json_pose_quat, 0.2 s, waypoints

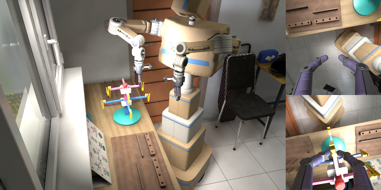R 289 -214 284, 3 6 -100, 78 62 6, 16, tips 0 -16 145, 0 17 146. L 356 119 349, 0 -1 -100, -72 -70 0, 27, tips 0 22 146, 0 -22 147. Base. Camera 1419 688 1177, -65 -51 -57, -61 79 -1
{"right": {"position": [0.289, -0.214, 0.284], "rotation": [0.001, -0.435, -0.900, -0.031], "gripper": 0.016, "thumb": [0.000, -0.016, 0.145], "index": [0.000, 0.017, 0.146]}, "left": {"position": [0.356, 0.119, 0.349], "rotation": [0.002, 0.921, -0.390, 0.003], "gripper": 0.027, "thumb": [0.000, 0.022, 0.146], "index": [0.000, -0.022, 0.147]}, "base": [0.000, 0.000, 0.000]}

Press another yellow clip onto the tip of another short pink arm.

{"right": {"position": [0.290, -0.215, 0.292], "gripper": 0.031, "thumb": [0.000, -0.024, 0.146], "index": [0.000, 0.024, 0.146]}, "left": {"position": [0.356, 0.119, 0.350], "gripper": 0.028}}
